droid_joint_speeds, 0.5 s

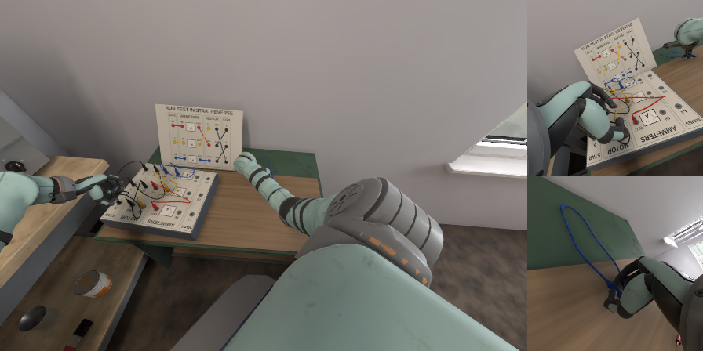R joints 26 19 10 64 17 -116 137, 442 -480 23, -1 0 -100, -32 -95 0, 1, tips 14 29 89, 16 48 91, 6 37 53. L joints 64 23 -40 61 98 -75 17, 584 3 238, -26 -27 -93, -72 69 0, 11, tips 14 -22 90, 14 -57 92, 6 -36 62. Torso joints 297. Base. Head -46 46. Camera 88 -60 698, 42 -50 -75, -72 -69 5

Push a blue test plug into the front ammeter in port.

[-0.33, 0.22, -0.43, 0.56, 0.16, 0.41, -0.75, 1.00, 0.000, 0.000, 0.000, 0.000, 0.000, 0.000, 0.000, 0.000, 0.000, 0.00, 0.00, 0.00, -0.01, 0.00, 0.00, -0.01, 0.86, 0.000, 0.000, 0.000, 0.000, 0.000, 0.000, 0.000, 0.000, 0.000, 0.000, 0.000, 0.000, 0.000, 0.00, 0.00]
